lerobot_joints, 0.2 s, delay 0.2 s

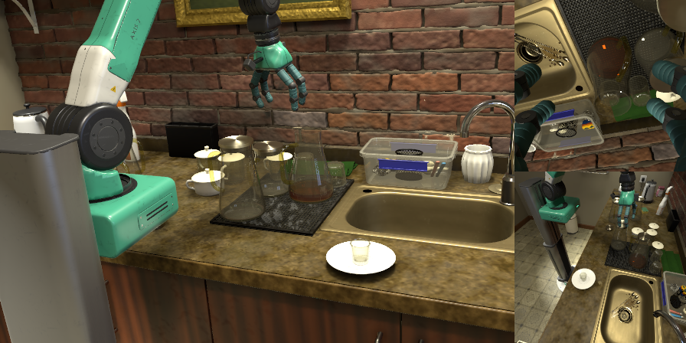R joints 17 28 95 -1 46 -90, 571 -157 317, 17 -7 -98, 28 96 -2, 91, tips 18 -56 147, 18 51 147, -18 51 147, -18 -51 147. Torso joints 931. Camera -675 -690 608, 85 42 -33, 42 -91 -8
{"j1.pos": 16.6, "j2.pos": 28.1, "j3.pos": 95.0, "j4.pos": -1.3, "j5.pos": 46.4, "j6.pos": -89.7, "grip.pos": 72, "thumb_x.pos": 18.4, "thumb_y.pos": -56.0, "thumb_z.pos": 146.7, "index_x.pos": 18.4, "index_y.pos": 50.7, "index_z.pos": 146.7, "middle_x.pos": -18.4, "middle_y.pos": 50.7, "middle_z.pos": 146.7, "ring_x.pos": -18.4, "ring_y.pos": -50.7, "ring_z.pos": 146.7, "t1.pos": 931.3}

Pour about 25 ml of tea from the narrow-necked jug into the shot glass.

{"j1.pos": 13.1, "j2.pos": 40.0, "j3.pos": 84.5, "j4.pos": -6.4, "j5.pos": 38.8, "j6.pos": -73.1, "grip.pos": 70, "thumb_x.pos": 18.4, "thumb_y.pos": -52.6, "thumb_z.pos": 147.0, "index_x.pos": 18.4, "index_y.pos": 52.4, "index_z.pos": 146.8, "middle_x.pos": -18.4, "middle_y.pos": 52.4, "middle_z.pos": 146.8, "ring_x.pos": -18.4, "ring_y.pos": -52.4, "ring_z.pos": 146.8, "t1.pos": 931.3}
